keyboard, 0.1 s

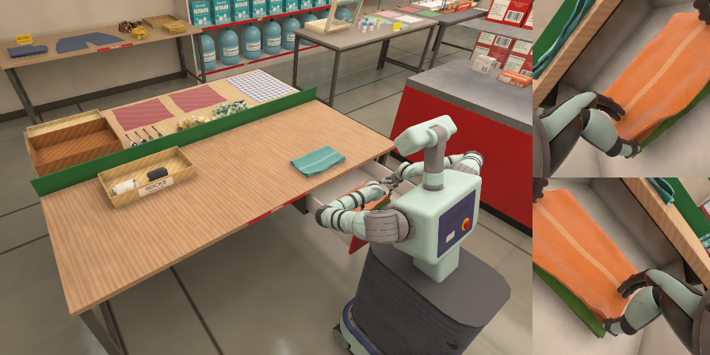R 640 1166 1272, 9 99 -12, -58 15 80, 49, tips 12 9 104, 18 70 105, 4 70 105. L 461 1167 1143, 9 99 -12, 58 -15 -80, 49, tips 13 -8 105, 18 -70 105, 3 -70 105. Base. Camera 1814, 0 64 77, 100 0 0

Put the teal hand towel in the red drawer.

R> s1 x1 L> s1 x1
